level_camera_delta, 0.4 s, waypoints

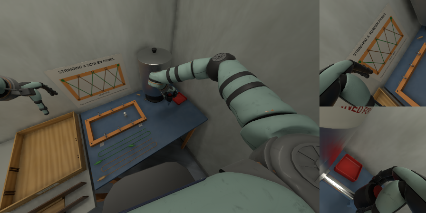R 74 515 487, 0 100 0, 93 0 38, 49, tips 13 8 105, 20 69 105, 6 70 106. L -412 314 264, 0 100 0, 30 0 -95, 81, tips 13 10 103, 18 -89 104, 3 -90 105. Head -17 49. Camera 670, 1 78 62, 100 -2 0

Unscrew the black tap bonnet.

R500500500500500500490t499505500i500495500m499494500 L501500500
